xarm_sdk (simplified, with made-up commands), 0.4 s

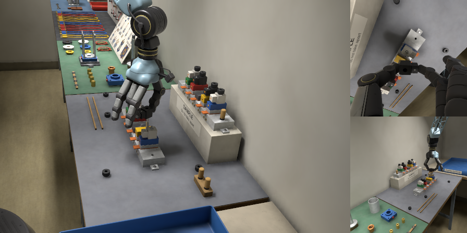R 558 -413 159, 0 0 -100, -99 -12 0, 42, tips 0 -33 176, 30 94 176, 0 32 178, -30 95 176. Camera -73 -1199 681, 62 63 -47, 74 -66 9
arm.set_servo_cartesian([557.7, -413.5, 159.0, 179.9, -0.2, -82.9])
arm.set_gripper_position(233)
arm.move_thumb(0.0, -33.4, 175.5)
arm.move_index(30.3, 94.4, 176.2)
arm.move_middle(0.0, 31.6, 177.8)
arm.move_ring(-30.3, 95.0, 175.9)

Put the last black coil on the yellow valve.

arm.set_servo_cartesian([581.8, -391.6, 149.3, 180.0, -0.2, -110.4])
arm.set_gripper_position(150)
arm.move_thumb(0.0, -14.9, 169.8)
arm.move_index(30.3, 94.0, 176.4)
arm.move_middle(0.0, 4.5, 168.8)
arm.move_ring(-30.3, 94.7, 176.0)
